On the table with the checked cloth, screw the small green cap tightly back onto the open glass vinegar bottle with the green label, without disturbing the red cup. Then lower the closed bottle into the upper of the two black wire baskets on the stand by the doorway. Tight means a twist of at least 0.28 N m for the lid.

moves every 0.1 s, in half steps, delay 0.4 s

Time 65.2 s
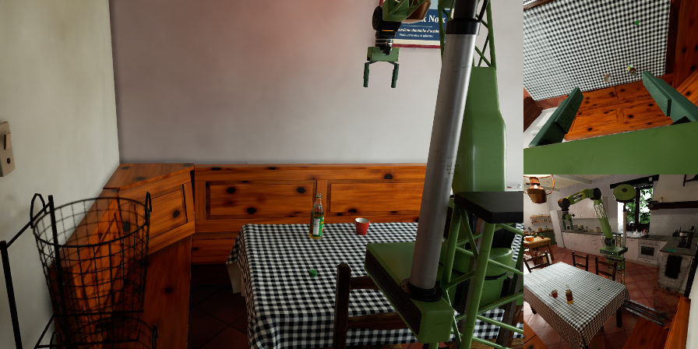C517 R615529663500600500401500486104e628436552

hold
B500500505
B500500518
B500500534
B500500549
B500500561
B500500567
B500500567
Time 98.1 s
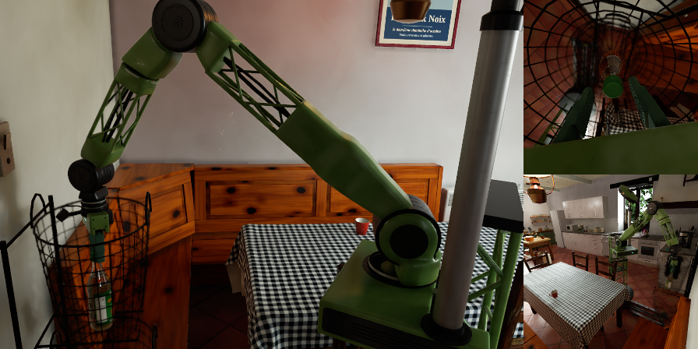C517 R388643511498600499445500583058e456486499

R500428500
R501418498
R500408500
R500406500
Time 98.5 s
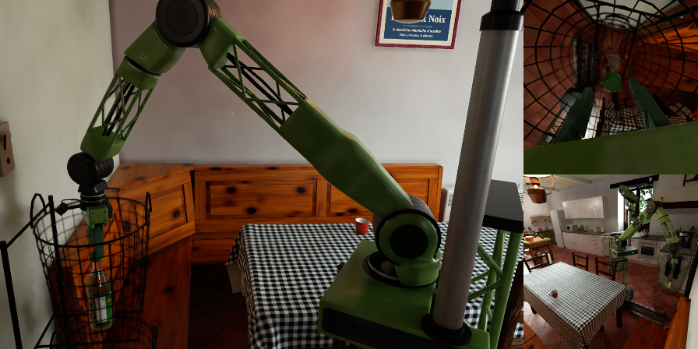C517 R388637511498600499445500583058e459482498

R500406500
R500416500
R500428500
R500444500
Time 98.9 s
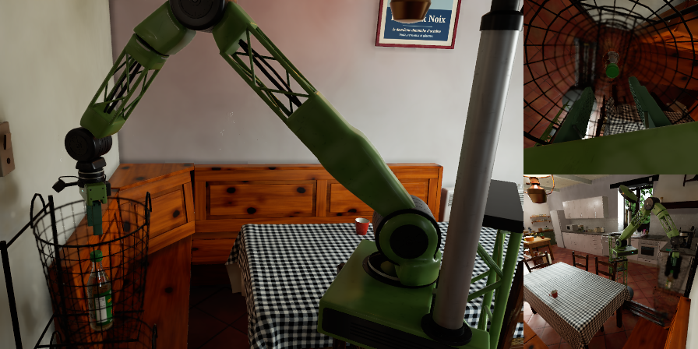C517 R388620511498600499445500583058e468473497

R498458499
R498472499
hold
hold
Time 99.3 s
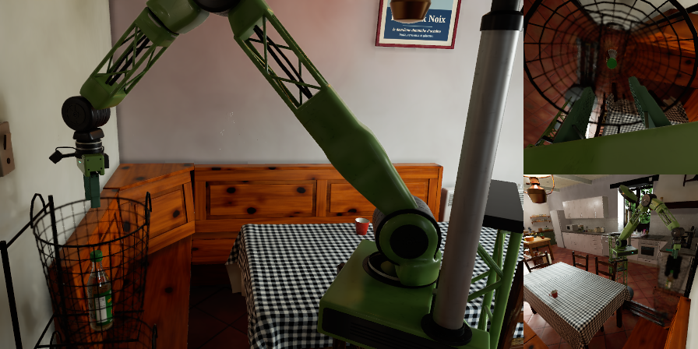C517 R388601511498600499445499583058e477464495

hold
hold
hold
hold
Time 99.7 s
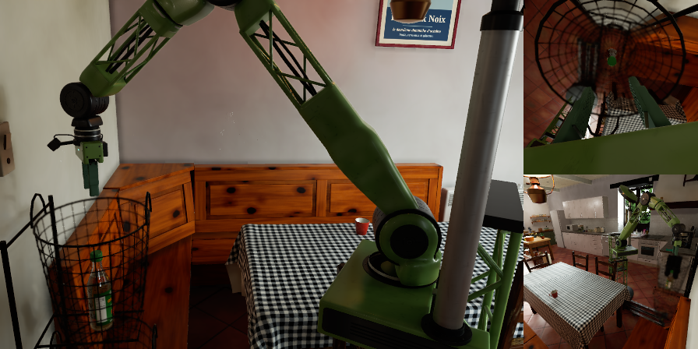C517 R388595511498600499445500583058e480462494

hold
hold
hold
hold
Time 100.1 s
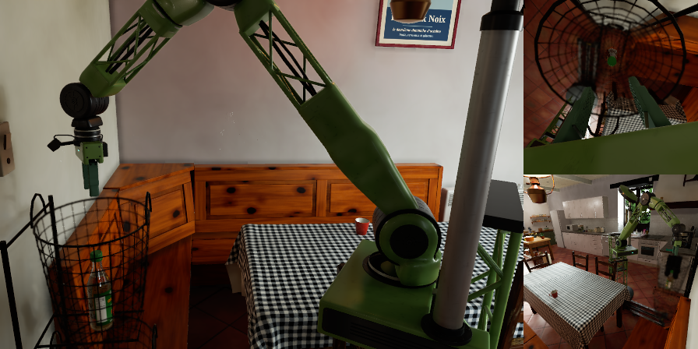C517 R388595511498600499445500583058e480462494

hold
hold
hold
hold
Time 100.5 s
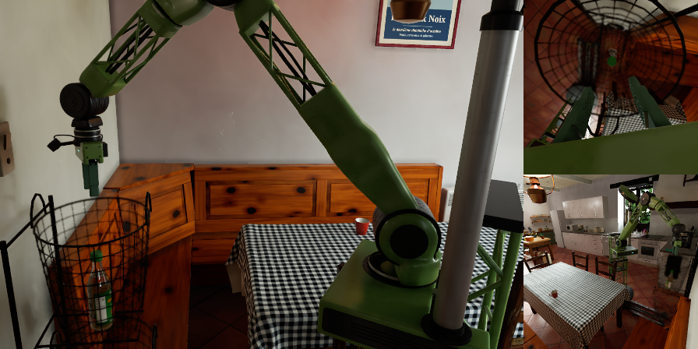C517 R388595511498600499445500583058e480462494

done
